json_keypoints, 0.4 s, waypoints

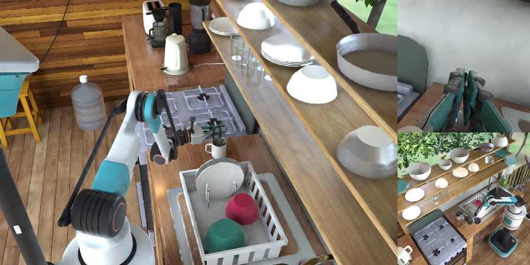R 643 -549 161, 9 -100 -3, -100 -9 0, 7. Camera -783 -115 1334, 76 -17 -62, -22 -98 0
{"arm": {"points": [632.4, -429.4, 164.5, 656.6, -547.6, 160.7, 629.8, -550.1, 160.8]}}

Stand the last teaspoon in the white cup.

{"arm": {"points": [632.0, -426.9, 131.5, 652.7, -545.4, 127.0, 632.7, -547.2, 127.1]}}
